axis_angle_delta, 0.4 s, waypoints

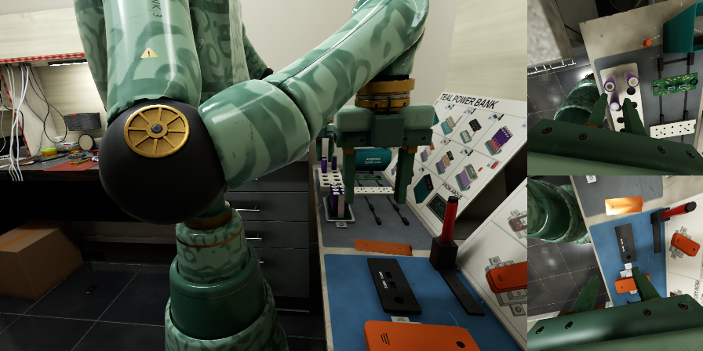R 315 -289 176, 0 0 -100, 99 -13 0, 57. L 357 264 69, 0 0 -100, 85 -53 0, 28. Base. Camera 173 -648 338, -3 94 -33, 100 1 -6

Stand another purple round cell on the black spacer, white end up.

right position: 0.0 0.0 0.0; rotation: 0.16 -0.98 0.07 0.1
left position: 0.0 0.0 0.1; gripper: 1.1
base: 0.0 0.0 0.0
